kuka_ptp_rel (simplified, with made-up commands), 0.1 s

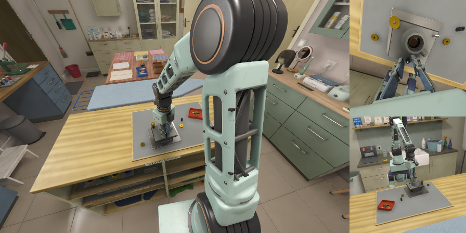R joints -3 20 14 117 -6 44 -21, 438 105 104, 0 1 -100, 66 -75 0, 26. Torso joints 369. Base. Camera 1 122 649, 71 -11 -69, -16 -99 0

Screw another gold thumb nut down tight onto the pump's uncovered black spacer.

PTP_REL {A1 0.06, A2 -0.29, A3 0.06, A4 -0.08, A5 0.10, A6 0.35, A7 -0.08}
GRIP(25.9)
